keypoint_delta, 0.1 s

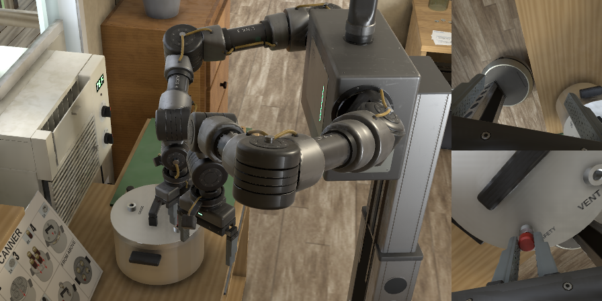R -103 1136 1350, 0 100 0, 64 0 77, 20. L -20 965 1052, 0 100 0, -80 0 59, 110. Base. Camera 1334, 1 56 83, 100 -2 0

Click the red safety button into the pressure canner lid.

R500511500514500515488500484 L500500500 B500500500
